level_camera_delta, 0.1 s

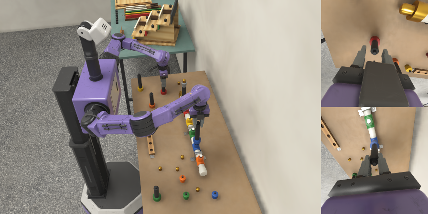R 149 1116 1034, 0 100 0, 100 0 6, 24. L -31 1255 1553, -1 100 0, 13 0 -99, 48. Base. Camera 2146, -3 69 72, 100 4 0

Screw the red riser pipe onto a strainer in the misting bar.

R500514500500500500476 L500512499500500500500 B500500500
